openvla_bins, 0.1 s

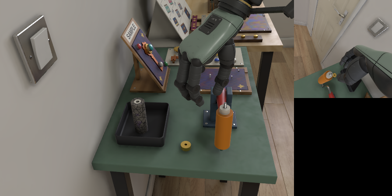R 128 -12 590, 10 80 59, -90 32 -28, 32, tips 19 31 149, 30 82 150, 8 81 150, -13 48 79. Base. Camera 530, -10 -81 -58

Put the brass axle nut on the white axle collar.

121 133 135 127 117 119 71 128 128 128 128 128 128 128 128 128 128 128 128 128 128 128
